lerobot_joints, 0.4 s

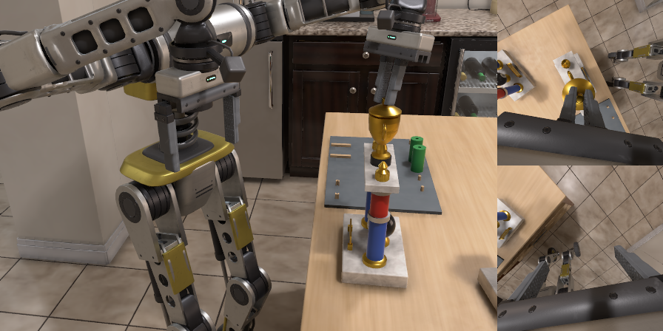R joints 115 66 -90 104 -74 109 -138, 393 -320 366, 0 0 -100, 0 -100 0, 110. L joints 108 26 -91 80 -65 89 -44, 484 62 354, -4 -26 -97, -99 17 0, 13. Torso joints 464. Camera 886 -790 668, -59 68 -44, 76 65 -3
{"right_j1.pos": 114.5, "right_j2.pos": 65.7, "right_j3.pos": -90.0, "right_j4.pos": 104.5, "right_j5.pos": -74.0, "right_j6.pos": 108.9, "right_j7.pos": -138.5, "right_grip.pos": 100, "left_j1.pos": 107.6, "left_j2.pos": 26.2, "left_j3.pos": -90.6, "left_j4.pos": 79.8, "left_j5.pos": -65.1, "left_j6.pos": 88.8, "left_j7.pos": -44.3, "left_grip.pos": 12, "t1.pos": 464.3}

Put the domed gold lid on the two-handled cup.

{"right_j1.pos": 114.4, "right_j2.pos": 65.4, "right_j3.pos": -90.0, "right_j4.pos": 104.0, "right_j5.pos": -74.1, "right_j6.pos": 108.9, "right_j7.pos": -138.7, "right_grip.pos": 100, "left_j1.pos": 105.6, "left_j2.pos": 26.7, "left_j3.pos": -91.4, "left_j4.pos": 81.1, "left_j5.pos": -66.5, "left_j6.pos": 86.8, "left_j7.pos": -44.3, "left_grip.pos": 7, "t1.pos": 463.8}
